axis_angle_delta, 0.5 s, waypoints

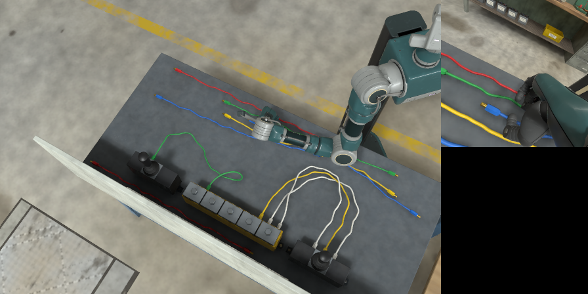R -126 -482 33, -19 -19 -96, -71 71 0, 14, tips 18 27 106, 17 67 108, 6 44 74, -10 41 66, -22 39 60. Base. Camera 666 -712 1760, -39 2 -92, 25 96 -9

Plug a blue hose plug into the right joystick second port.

position: -0.5 -1.0 -0.9; rotation: -0.12 0.00 -0.99 2.6; gripper: 1.2; thumb: 0.0 0.1 0.0; index: 0.0 -0.2 0.0; middle: -0.1 0.0 0.0; ring: 0.0 0.0 0.0; little: 0.1 0.0 -0.1
base: 0.0 0.0 0.0
